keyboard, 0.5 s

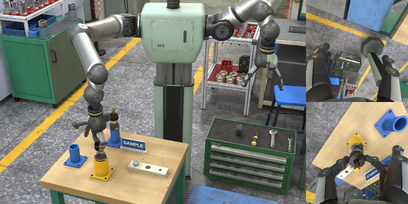R -236 932 1313, 0 100 1, -48 -1 88, 35, tips 0 -27 145, 23 90 140, 0 25 146, -23 90 140. L 450 753 1481, 0 100 0, -100 0 9, 126, tips 0 76 145, 23 -74 147, 0 -74 147, -23 -74 147. Base. Camera 1087, -1 49 87, 100 2 0

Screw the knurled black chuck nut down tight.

R> d1 f1 e61 j1 x15 index 0 -5 3 ring 0 -4 3
